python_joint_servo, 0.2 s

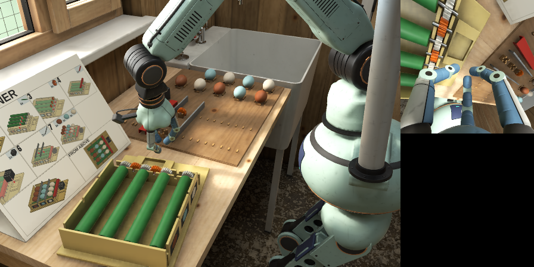R joints -37 34 99 -24 52 136, 415 248 92, 6 -27 -96, 12 -95 28, 18, tips 0 -25 147, 11 7 146, -11 7 146. Torso joints 291. Base. Camera -12 955 650, 34 -77 -55, -91 -41 0
arm.servo_j([-0.651, 0.590, 1.719, -0.416, 0.907, 2.381])
arm.gripper.move(0.018)
arm.move_thumb(0.000, -0.025, 0.147)
arm.move_index(0.011, 0.007, 0.146)
arm.move_middle(-0.011, 0.007, 0.146)
torso.move(0.291)
base.move(0.000, 0.000, 0.000)

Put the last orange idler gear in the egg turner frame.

arm.servo_j([-0.521, 0.524, 1.810, -0.362, 0.808, 2.254])
